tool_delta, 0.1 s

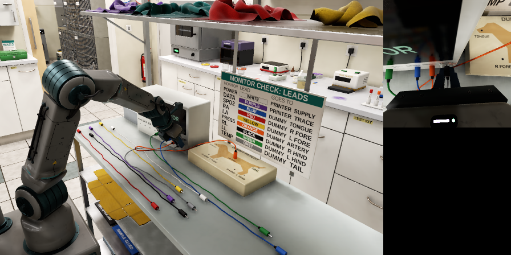R -43 523 1033, 39 83 39, 71 0 -71, 12. Base. Camera 1437, 0 40 92, 100 -1 0

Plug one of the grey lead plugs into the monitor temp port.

R509501506500501500488
